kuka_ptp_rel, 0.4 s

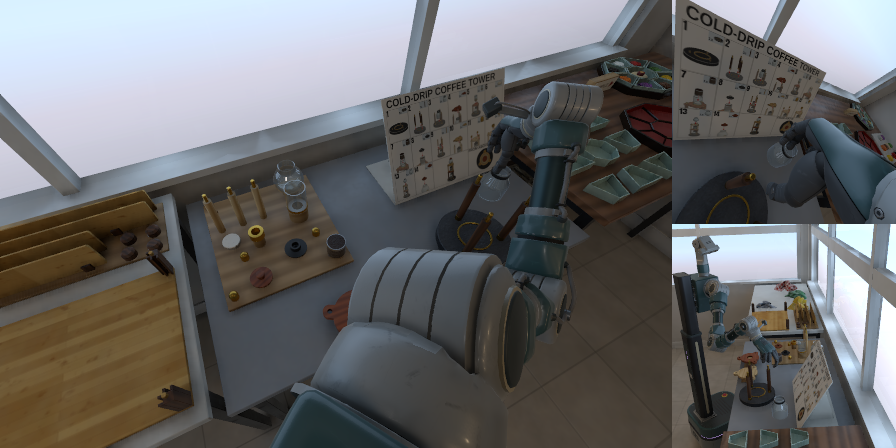R joints -32 33 98 96 36 -90 0, 16 -726 224, 1 0 -100, 27 -96 0, 59, tips 15 10 124, 23 84 125, 7 84 125, -10 41 66, -21 39 59. Torso joints 692. Base. Head -61 53. Camera 84 -71 686, 29 -53 -80, -88 -48 0

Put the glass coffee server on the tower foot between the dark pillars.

PTP_REL {A1 1.71, A2 7.24, A3 -2.22, A4 -17.30, A5 -10.92, A6 8.75, A7 8.37}
GRIP(62.7)
